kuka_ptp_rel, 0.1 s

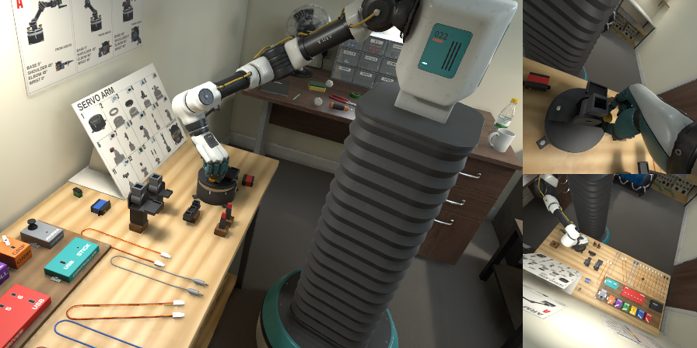R joints -2 50 78 88 -86 -101, 298 -448 96, 0 1 -100, 5 100 1, 9, tips 12 30 125, 18 63 126, 7 45 69, -10 41 62, -21 41 56. Torso joints 450. Base. Camera 1099 76 758, -76 -35 -55, -51 84 17

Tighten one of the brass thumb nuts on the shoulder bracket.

GRIP(0.0)
SET_thumb({thumb_x -2.7, thumb_y -13.4, thumb_z 4.4})
SET_index({index_x -2.4, index_y 13.1, index_z 4.0})
